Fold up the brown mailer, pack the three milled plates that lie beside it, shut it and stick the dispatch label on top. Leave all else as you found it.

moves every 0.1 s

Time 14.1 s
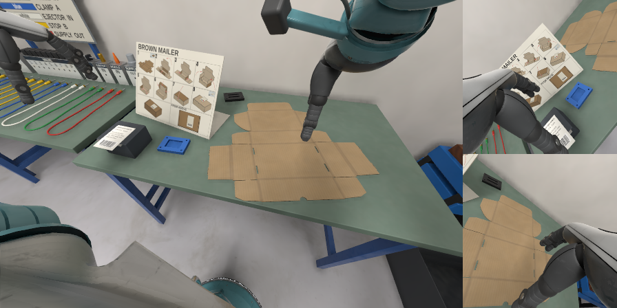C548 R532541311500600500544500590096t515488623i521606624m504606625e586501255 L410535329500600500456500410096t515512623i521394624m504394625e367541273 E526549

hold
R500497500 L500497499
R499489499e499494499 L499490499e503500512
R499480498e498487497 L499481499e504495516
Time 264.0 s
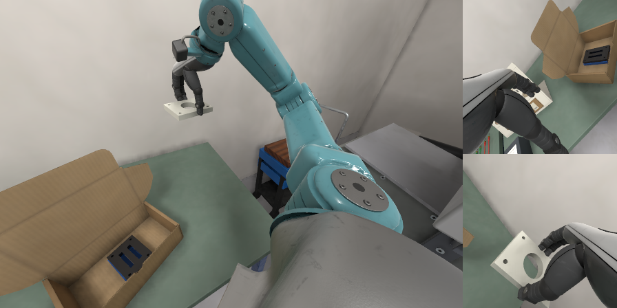C535 R468533355493599513430486570068t515506625i521589626m504590625e539534352 L398556218490599502538506407096t515513622i521396625m504394625e406539127 E440536

B487464498
B489469498
B491475499
B494481499
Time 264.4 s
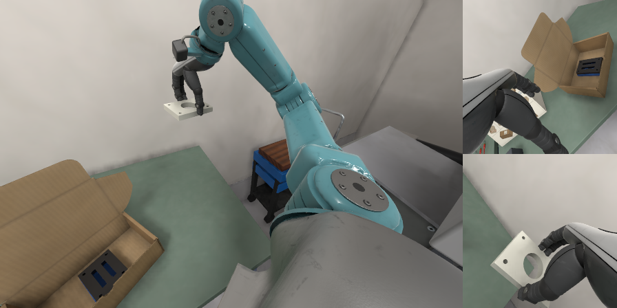C535 R468533355493599513430486570068t515506625i521589626m504590625e539534353 L398556218490599502538506407096t515513622i521396625m504394625e407539127 E440536

B496487499
B498493500
hold
hold
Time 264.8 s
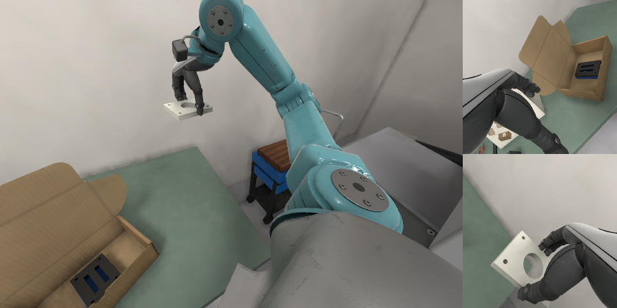C535 R468533355494599514430486570068t515506625i521589626m504590625e541534354 L398556218490599502538506407096t515513622i521396625m504394625e408539128 E440536

hold
hold
hold
E507501
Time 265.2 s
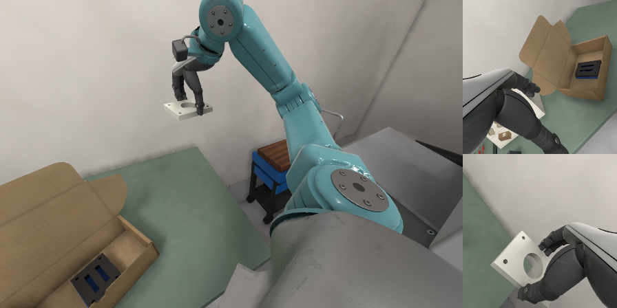C535 R468533355494599514430486570068t515506625i521589626m504590625e541534353 L398556218490599502538506407096t515513622i521396625m504394625e408539128 E440536

E528506
E560513
E593521
E619526
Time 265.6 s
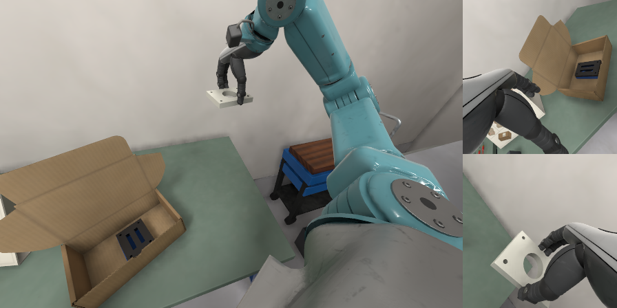C539 R504531358498599515452486587068t515506625i521589626m504590625e574532337 L399555246491599505510506401096t515513622i521396625m504394625e383538157 E456539

E634530
E637530
E626528
E603522
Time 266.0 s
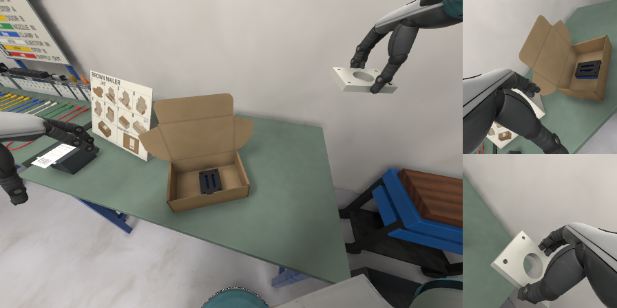C546 R574529333506599514508486599068t515506625i521589626m504590625e620530277 L424552298495599509454506411096t515513622i521396625m504394625e363536232 E490546

E570515
hold
hold
hold
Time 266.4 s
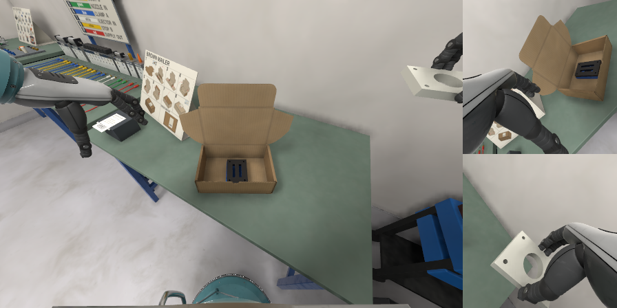C548 R591528318509599512526486596068t515506625i521589626m504590625e626529255 L437552310497599510439506421096t515513622i521396625m504394625e365535257 E500549

hold
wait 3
B496499499
B486495497
B477490496
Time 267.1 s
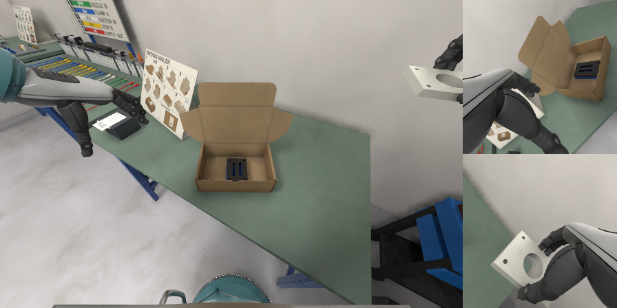C548 R591528318509599512526486596068t515506625i521589626m504590625e627529253 L438552310497600509439505421096t515513622i521396625m504394625e366535256 E500549

B476490496
B485494497
hold
hold
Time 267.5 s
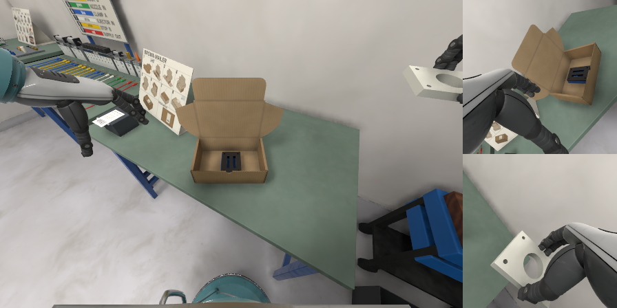C548 R591528318509599513526486595068t515506625i521589626m504590625e626529255 L438552311496599510439506421096t515513622i521396625m504394625e365535257 E500549

hold
hold
hold
hold
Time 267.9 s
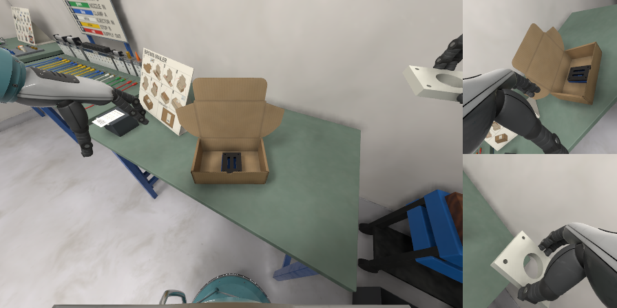C548 R591528318509599512526486596068t515506625i521589626m504590625e626529254 L438552310497599510439506421096t515513622i521396625m504394625e365535257 E500549

hold
hold
R488507504500492500500 Lt500493502i500504501m500504500
R476516510499485499500 Lt500488502i500509501m500510500
